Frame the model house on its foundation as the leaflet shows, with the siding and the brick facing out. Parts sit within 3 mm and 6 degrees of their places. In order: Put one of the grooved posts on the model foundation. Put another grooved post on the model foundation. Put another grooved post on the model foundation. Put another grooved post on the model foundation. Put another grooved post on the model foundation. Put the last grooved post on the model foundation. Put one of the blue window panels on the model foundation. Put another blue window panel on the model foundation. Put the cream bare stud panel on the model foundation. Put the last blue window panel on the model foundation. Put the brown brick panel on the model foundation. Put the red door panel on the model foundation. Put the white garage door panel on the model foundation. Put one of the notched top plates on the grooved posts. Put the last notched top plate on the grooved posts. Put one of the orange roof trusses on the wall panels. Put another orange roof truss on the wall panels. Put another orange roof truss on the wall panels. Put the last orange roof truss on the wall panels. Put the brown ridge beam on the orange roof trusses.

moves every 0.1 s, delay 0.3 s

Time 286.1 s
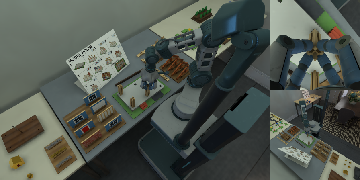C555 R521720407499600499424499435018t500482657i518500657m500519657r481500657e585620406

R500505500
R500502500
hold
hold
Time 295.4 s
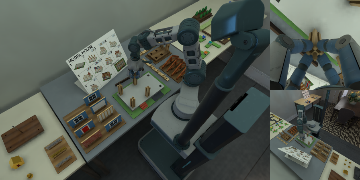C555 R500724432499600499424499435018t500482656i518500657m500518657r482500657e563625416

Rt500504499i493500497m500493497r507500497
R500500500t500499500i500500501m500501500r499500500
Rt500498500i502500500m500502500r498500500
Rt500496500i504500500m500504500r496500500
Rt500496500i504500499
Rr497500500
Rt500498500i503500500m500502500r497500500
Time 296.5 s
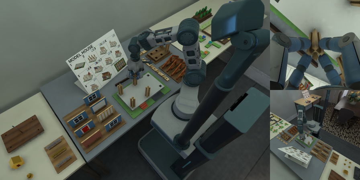C555 R500724432499600499424499435028t500476657i524500657m500523657r476500657e562625416

R518469523
R527484535m500501500
R533496542t500500501
R534500544
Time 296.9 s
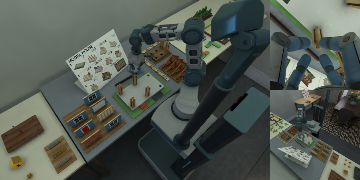C555 R503711436499600499424499435031t500475657i525500657m500525657r475500657e567623415

R534501544
R534501544
R534501544e511506511
R534502544
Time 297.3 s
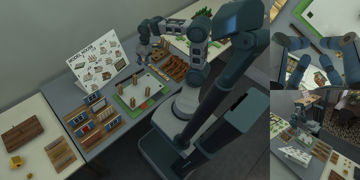C555 R516709453499600499424498435032t500475658i525500657m500525657r475500657e574623417

R535502544
R534501544
R533501543
R534501543501501499500
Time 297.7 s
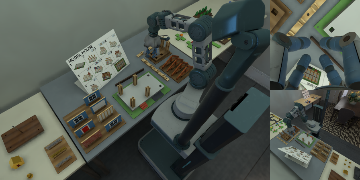C555 R530710471499600498424498435032t500475658i525500657m500525657r475500657e579625422

R534501544
R534501544
R534501544501500500500
R534501544
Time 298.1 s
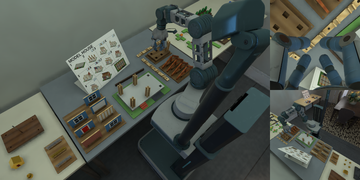C555 R544710490500600498424499435032t500475658i525500657m500525657r475500657e581627430

R532504543
R530509541e506521528
R524517532
R515525518
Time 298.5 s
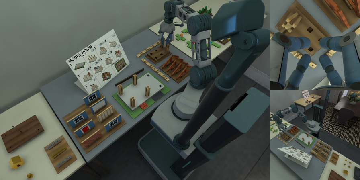C555 R559710508500600499424499435032t500475658i525500657m500525657r475500657e583632441

R505527507
R500524502
R499516500
R499507500501500500500
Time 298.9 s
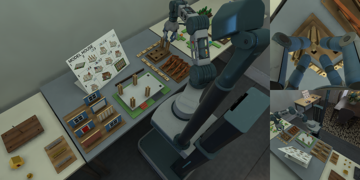C555 R568718519500600499424499435032t500475658i525500657m500525657r475500657e585640451

hold
hold
hold
R500501499t500506500i496500501m500496501r504500501
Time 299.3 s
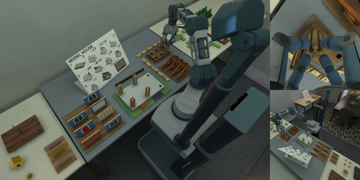C555 R567724520500600500424499435032t500475658i525500657m500525657r475500657e585642452

hold
Rt500506499i496500500m500496500r504500500
R500500500t500506500i494500500m500495500r506500500
Rt500506500i494500500m500494500r506500500
Rt500499500m500499500r503500500
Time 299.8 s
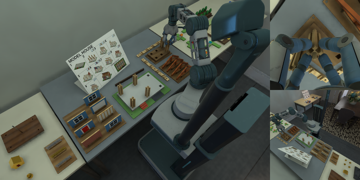C555 R567724519500600500424500435024t500480658i522500658m500523658r478500658e585642452

Rt500503497i495500497m500495497r505500497
Rt500507496i490500494m500489494r511500494
Rt500512494i485500491m500484492r516500491
hold
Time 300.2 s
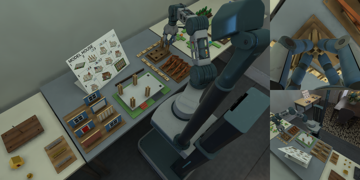C555 R567724520500600500424500435021t500481658i519500659m500521659r480500659e585642452

hold
R500487500t500510495
R499473498
R497464486
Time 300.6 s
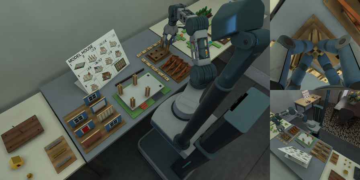C555 R567724519500600500424500435018t500483657i518500657m500519657r482500657e585642452

R494463472
R491471458
R488481449
R487489445
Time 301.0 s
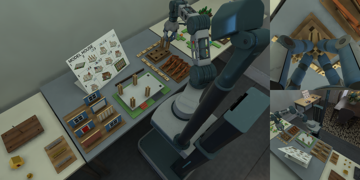C555 R567713516500600500424500435018t500483657i518500657m500519657r482500657e585638448

R487493444
R487497443
R486501443
R486504443499500500500
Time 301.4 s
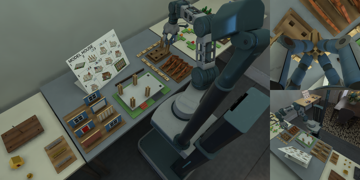C555 R562706495500600501424500435017t500483657i518500657m500519657r482500657e588628431

R487507444
R487508444
R487508444
R486509443
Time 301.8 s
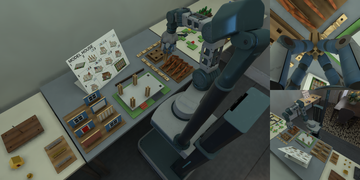C555 R556706472500600501424501435017t500483657i518500657m500519657r482500657e593622414

R486509443
R487510444
R488511448
R491514462e504499497
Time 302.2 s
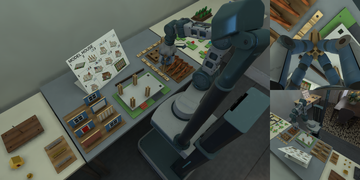C555 R551710448500600501424501436017t500483657i518500657m500519657r482500657e599620402

R494516477
R498511489
R498504497i486499493r515499492
Ri486499493r515499492
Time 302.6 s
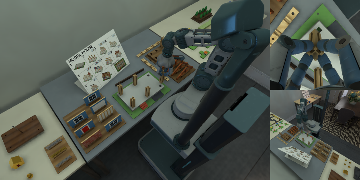C555 R547715430500600501424501435017t500483657i518500657m500519657r482500657e605620399

Ri486499493r515499492
Ri486499493r515499493
R500501501i486498493r515498493
R500503501499500501500i486498493r515498492
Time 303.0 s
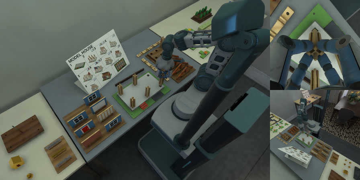C555 R546717428500600500424500435017t500483657i518500657m500519657r482500657e604620399

R500506500i486498493r515498492
R500508500i486498493r515498492
R500510500i486498493r515498492
R500510500i486498493r515498492
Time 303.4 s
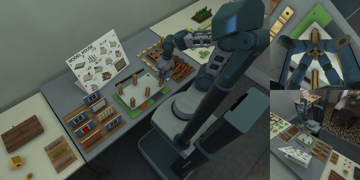C555 R546718429499600499424499436017t500483657i518500657m500519657r482500657e604620399

R500510500i486498493r515498492
R500509500i486498493r515498492
R500507500i486498493r515498492
Ri486498493r515498492
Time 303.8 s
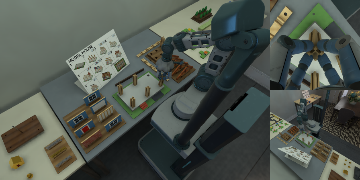C555 R546722429499600499424499435017t500483657i518500657m500519657r482500657e602620400

Ri486498493r515498492
Ri486498493r515498492
Ri486498493r515498492
Rt500507497i489498495m500489495r511498495
Rt500502499i496499498m500496498r504499498
R500500500t500499500i501500500m500501500r499500500
Rt500497500i503500500m500503500r497500500
R500500500t500495500i505500500m500505500r495500500
Rt500493500i506500500m500506500r494500500
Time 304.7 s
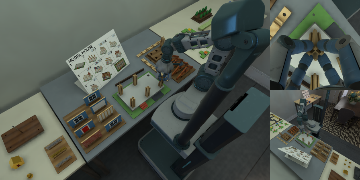C555 R546724428499600499424499435019t500482657i519500657m500520657r481500657e601620401

Rm500503500r496500500
Rt500497500i502500500
R500493500
R500481500
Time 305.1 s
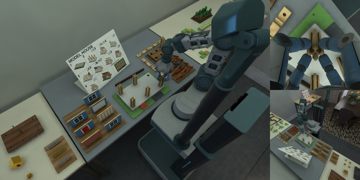C555 R546724428499600499424499435030t500476657i524500657m500525657r476500658e601620401

R501471507
R502467519
R504473535
R505487547
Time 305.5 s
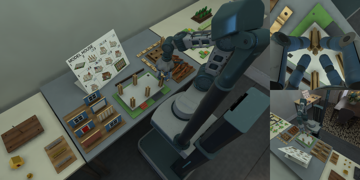C555 R546720428499600499424499435032t500474657i526500657m500525657r475500658e603620400

R506498554
R506502557
R507502557
R507502557
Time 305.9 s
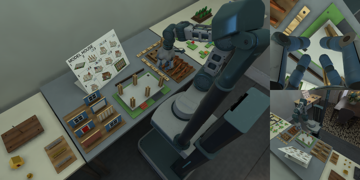C555 R548710441499600499424498435032t500474657i526500657m500525657r475500658e602620400

R506502557
R506502557
R506502557502500499500
R507502557e487517538
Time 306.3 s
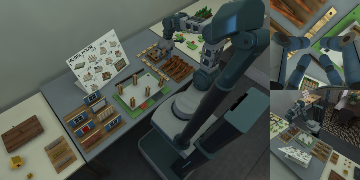C555 R551711467499600498424498435032t500474657i526500657m500525657r475500658e593621412

R506502557
R507503557
R506503557
R505503557
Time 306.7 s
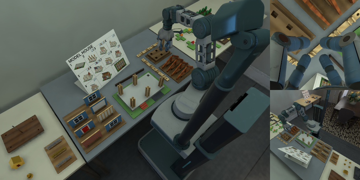C555 R553711491500600499424499435032t500474657i526500657m500525657r475500658e586626428

R506503557
R506506556
R504514545
R502523529
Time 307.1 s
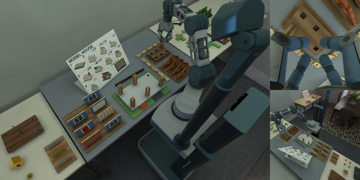C555 R556712514500600499424499435032t500474657i526500657m500525657r475500658e581636445

R501526514
R500524506
R500517501
hold
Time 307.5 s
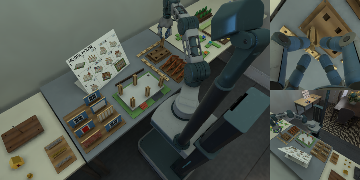C555 R558718530500600499424499435032t500474657i526500657m500525657r475500658e576648461

hold
hold
hold
R499501501t500505500i495500500m500495500r505500500
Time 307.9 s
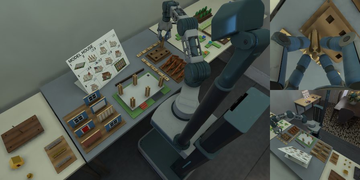C555 R558724531500600500424500435032t500474657i526500657m500525657r475500658e576650462

R499502501
Ri495500500r505500500
Rt500505500i495500500m500495500r505500500
Rt500505500i495500500m500495500r505500500
Rt500505500i499500500m500495500r501500500
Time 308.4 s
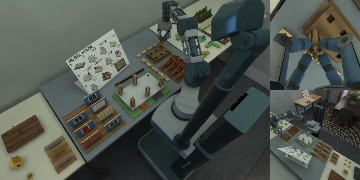C555 R558724531500600500424500435024t500478657i522500658m500522657r478500658e575650462

Rt500503498i494500497m500495497r506500497
Rt500506496i488500494m500489494r512500494
Rt500509494i483500491m500484491r517500491
Ri485500492m500485492r515500492
hold
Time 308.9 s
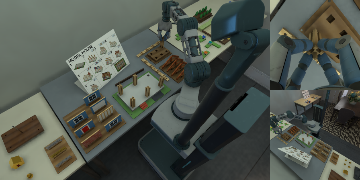C555 R558724531500600500424500435019t500481658i520500658m500520658r480500658e575650462

R500493500t500508496
R500480500
R496471491
R490469477
